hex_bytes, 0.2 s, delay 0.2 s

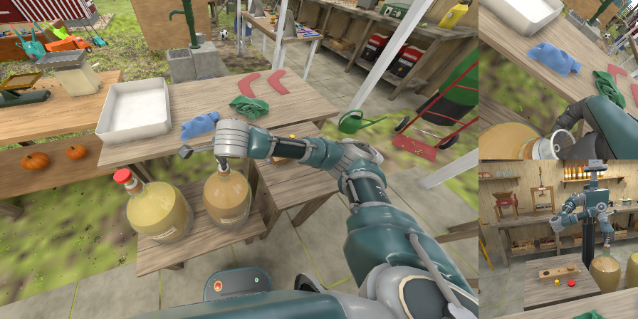R -59 436 329, 0 100 -2, -28 2 96, 38, tips 16 19 124, 21 71 125, 10 72 124, -10 43 56, -22 41 51. Base. Camera 598, 0 79 61, 100 0 0

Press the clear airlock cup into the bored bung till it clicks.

7E380962D8008008007627F88128028177F98007F07FD8018007FE8168067FA81A800800800
